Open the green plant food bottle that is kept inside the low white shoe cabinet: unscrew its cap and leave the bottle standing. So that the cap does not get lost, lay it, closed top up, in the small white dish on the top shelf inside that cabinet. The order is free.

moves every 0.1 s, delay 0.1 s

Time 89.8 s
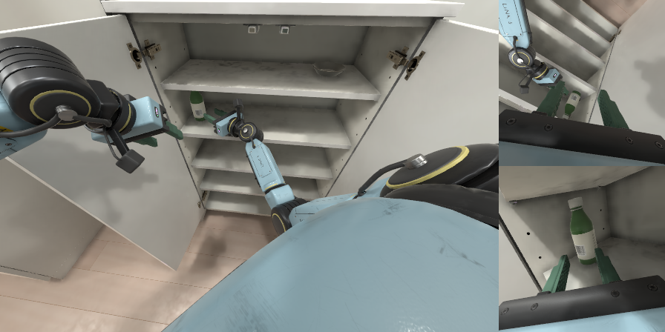C547 R464586399426500568568500574034e530608295 L450563330513579559402520495056e391536247

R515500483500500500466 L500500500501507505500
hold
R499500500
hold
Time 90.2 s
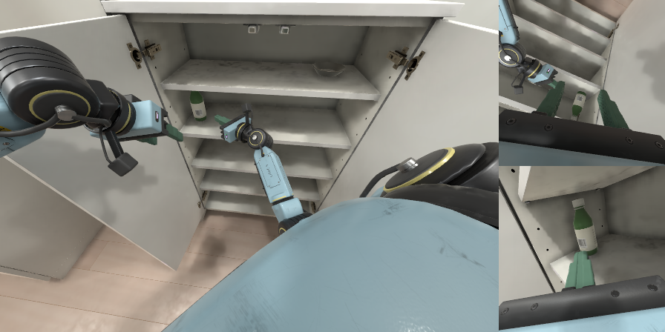C547 R468586395426500568568500574000e532610290 L450563330513580559401515501056e390535247

hold
R497501504500500500509
R493501508500500500522
R489501512
R487502514500500500521
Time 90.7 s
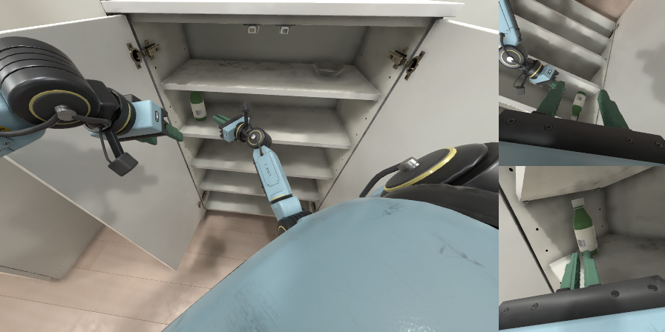C547 R466586397426500568568500574021e531609293 L450563330513579559401515501056e390535247

R486502515
R486502516500499500515
R487502516
R487501516500500500515
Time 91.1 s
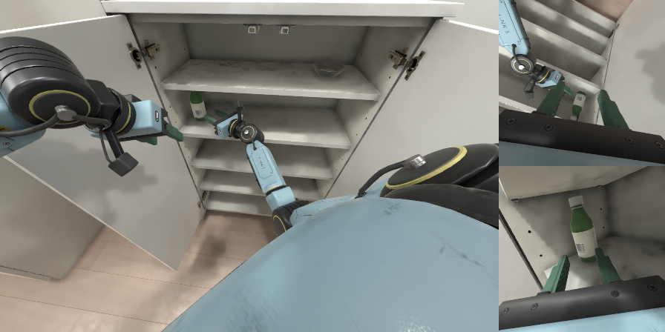C547 R460587404426500567567500574051e528605301 L450563330513579559401515501056e390535247

R486502514
R487502514500500500508
R490502512
R492501509
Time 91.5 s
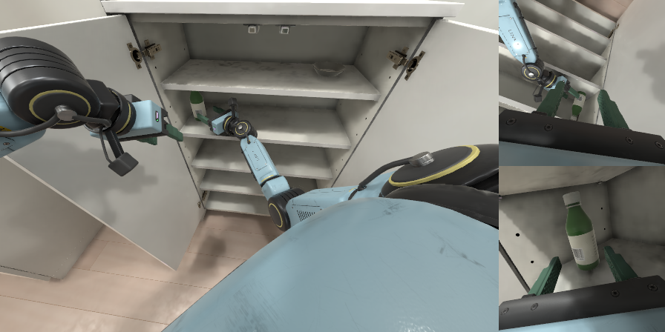C547 R455588411426500567567500574072e525601307 L450563330513580559401515501056e390535247

hold
R499500502500500499500
hold
hold
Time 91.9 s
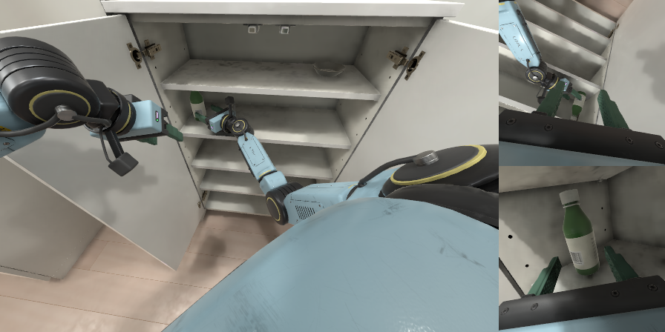C547 R453588413426500567567500574072e525600308 L450563330513579559401515501056e390535247

R494500504 L500500500500502501500
R489500509 L500500500501504503500
R486500512 L499500500501504503500
R485501513 L500500500500504503500
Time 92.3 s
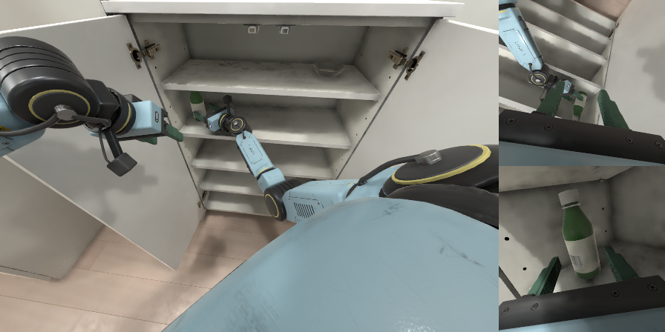C547 R450588415426500567567500574072e522597312 L450563330513579559401513505056e390535247

R485500514 L500500500500504503500
R485500514 L500500500501504503500
R486500512 L500500500501504503500
R488500510500500500500 L500500500501504503500
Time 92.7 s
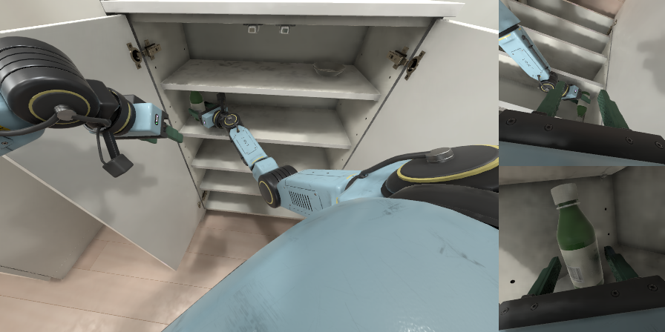C547 R443588421426500567567500574072e518590318 L450563330513579559401508511056e390534247

R493500506 L501500500500503502500
hold
R500501500 L500500500
R500501500500500500460
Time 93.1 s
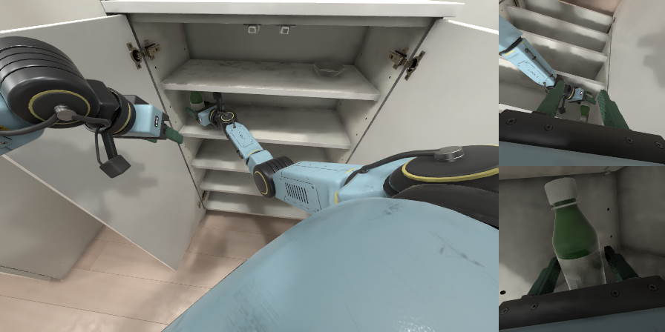C547 R441588423426500567567500574072e516587320 L450563330513580559401506514056e390534247

R500500500500500500460
R500500500500500500460
R500500500500500500460
R500500500500500500490
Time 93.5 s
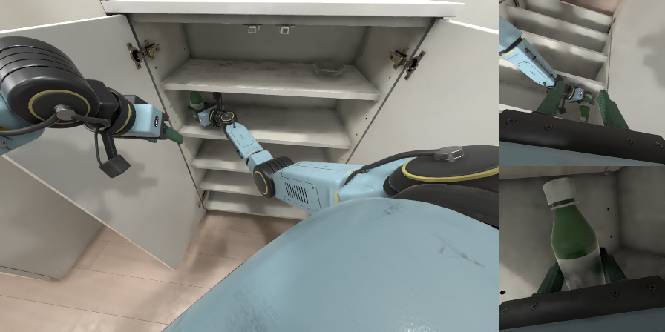C547 R441588423426500567567500574053e516587320 L450563330513580559401506514056e390534247

R500500500500500500490
R500500500500500500490
hold
hold
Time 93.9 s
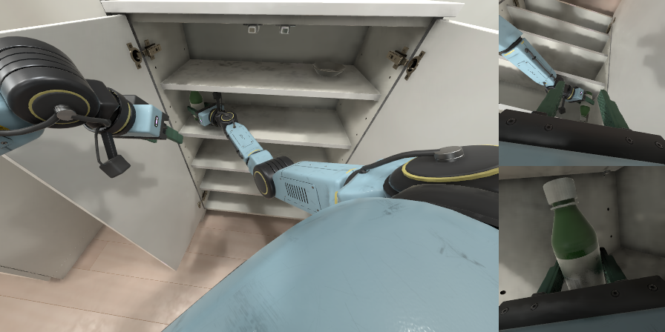C547 R441588423426500567567500574053e516587320 L450563330513580559401506514056e390534247

hold
hold
R504496496
R509493492e507512491 L500500500500501501500
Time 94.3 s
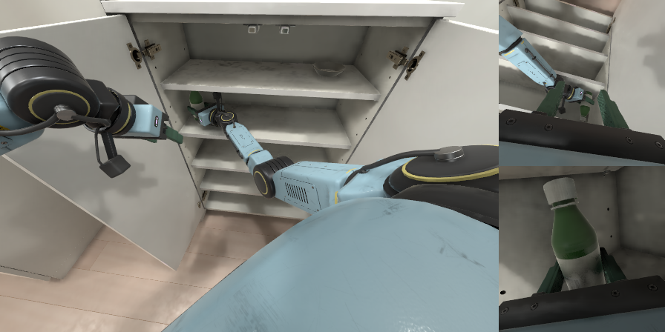C547 R441588423425500567567500575053e517588319 L450563330513580559401506514056e390534247

R518493485e512521483 L500500500501502502500
R525496477e518528476
R529499471e521529472 L500500499500502501500
R529498469501499501500e520526471 L501499499500502501500
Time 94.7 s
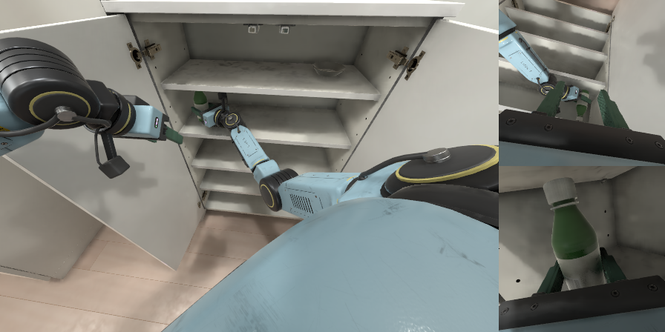C547 R450586415426501567567500574053e524599310 L450564330513579559401504516056e390533247

R530498466e521525469 L500499500500501501500
R531499463500498500500e522523467 L500500500500501501500
R532499462 L500500500500502502500
R532498462
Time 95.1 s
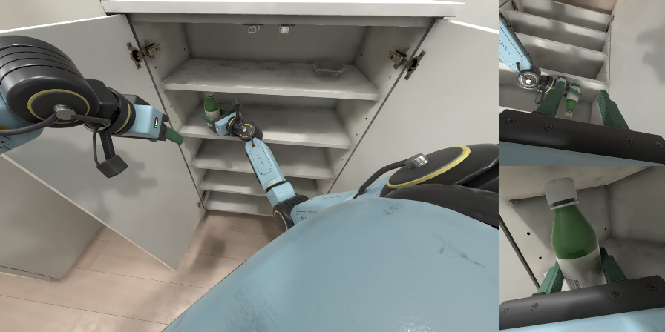C547 R463586400425501566566500575053e533609295 L450563330513580559402502519056e390533247

R532498461501499501500 L500500500501501501500
R532499460501498501500 L500500500501502501500
R532499460 L500500500500502501500
R527500462500498500500 L501501500499501502500
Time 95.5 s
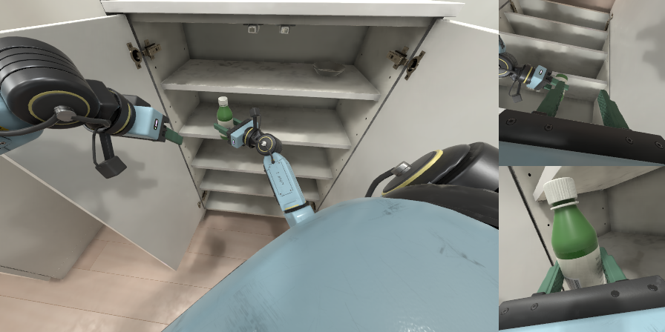C547 R477586382424500565565500576053e546614279 L450563330513579559402500521056e390533247

R505508464500494500500 L505505501493501503500
R483516465501490500500e512501480 L509509503486501505500
R473521464502489500500 L510511505483501506500
R472522462502489500500 L511512504483502505500
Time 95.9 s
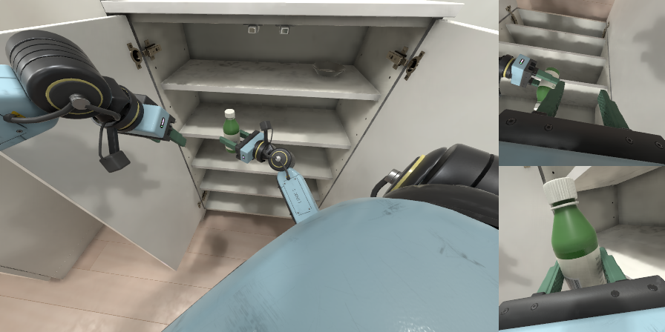C547 R477591367418500557557499582053e552615269 L453566331509587548403498523056e397529254

R471523460502488500500 L511514503482502505500
R472522460502487499500 L511515503483501505500
R473522458502486499500 L511517503483501504500
R476521459502487500500e504500493 L509517503485501503500
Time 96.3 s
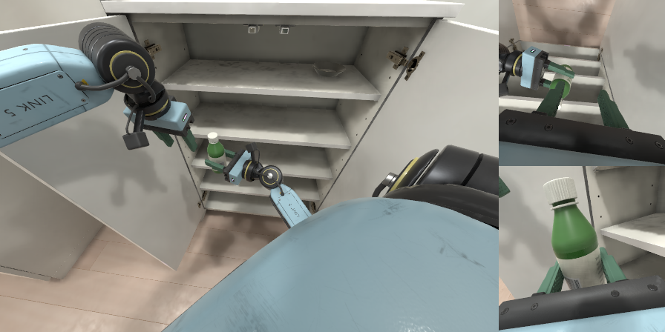C547 R464601349409499541541496591053e556615265 L458573333503597523404497526056e411528263

R481517468501489500500e500500494 L507514502488501502500
R486512477501492500500 L505510501492501501500
R493505488 L503505501496501500500
hold
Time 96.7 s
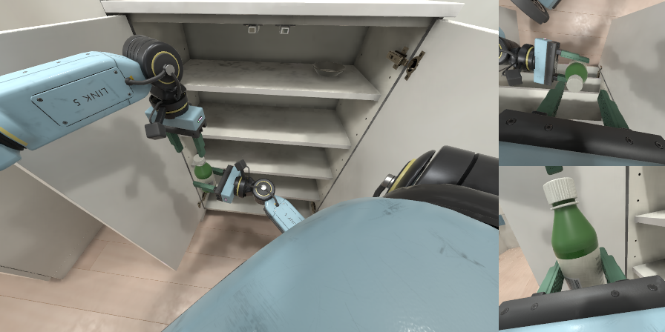C547 R456608337404499528528494596053e556615263 L460578333501600507404499528056e419530268

R500500500500499500500
R500500500 L500500500
hold
R500499500 L500501500
